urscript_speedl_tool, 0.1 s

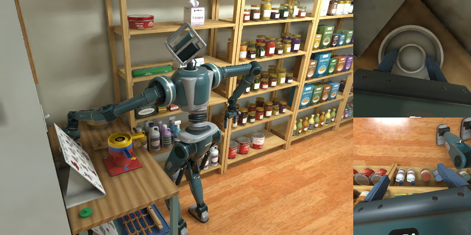R 429 995 1872, 0 100 -1, -72 0 -69, 110. L -681 943 1448, -16 93 -32, -86 2 52, 65. Base. Camera 1751, 0 45 89, 100 0 0

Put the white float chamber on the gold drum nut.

speedl(in_tool([0.000, 0.000, 0.000, 0.00, 0.00, 0.00]), a=5) # right
rq_move(0) # right
speedl(in_tool([0.037, 0.006, -0.091, 0.00, 0.00, 0.00]), a=5) # left
rq_move(133) # left
set_base([0.000, 0.000, 0.00])
